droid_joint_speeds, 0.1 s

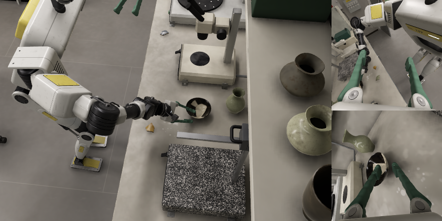R joints -53 146 46 104 -4 -40 -13, 737 -185 54, 78 26 -57, -18 -78 -60, 34. L joints 114 43 -41 117 -66 48 -124, 400 79 458, -34 -83 -44, -75 52 -41, 124. Torso joints 422. Camera 725 -1136 1465, -7 57 -82, 99 11 0

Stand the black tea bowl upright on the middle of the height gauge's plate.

[-0.38, -0.01, 0.41, -0.35, -0.07, 0.14, -0.27, 0.72, -0.04, 0.02, -0.01, 0.00, 0.01, 0.00, -0.03, 0.00, 0.011]
